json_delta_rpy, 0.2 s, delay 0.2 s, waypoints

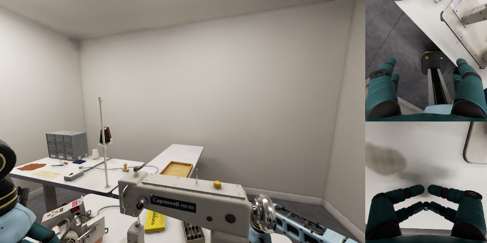R 381 -523 17, -1 0 -100, 64 77 -1, 5, tips 19 -10 109, 19 10 109, -19 12 110, -19 -12 110. L 439 135 325, 0 0 -100, 0 -100 0, 112, tips 19 66 131, 19 -66 131, -19 -66 131, -19 66 131. Base. Head -29 7. Camera 134 -46 628, 87 -48 -13, -48 -88 0

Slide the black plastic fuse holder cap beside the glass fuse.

{"right": {"position": {"x": 27.2, "y": 1.7, "z": -1.1}, "rotation": {"roll": -0.2, "pitch": -0.7, "yaw": -28.3}, "thumb": {"thumb_x": 0.0, "thumb_y": 0.2, "thumb_z": 0.0}, "index": {"index_x": 0.0, "index_y": 0.3, "index_z": -0.2}, "middle": {"middle_x": 0.0, "middle_y": -6.6, "middle_z": -4.5}, "ring": {"ring_x": 0.0, "ring_y": 6.4, "ring_z": -4.5}}, "left": {"position": {"x": -0.7, "y": -0.2, "z": 0.4}}, "base": {"forward": -0.3, "left": 0.5, "turn_left": 0.0}}
